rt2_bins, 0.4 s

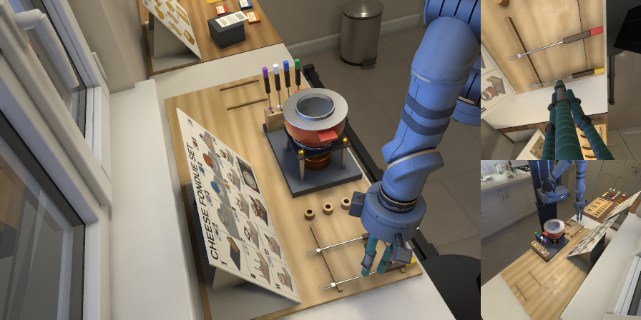R 383 194 879, 10 11 -99, -65 -75 -15, 23. Base. Camera 487 617 1662, 20 -65 -73, -98 -16 -13

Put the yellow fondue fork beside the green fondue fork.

0 127 129 118 118 124 139 210 128 128 128
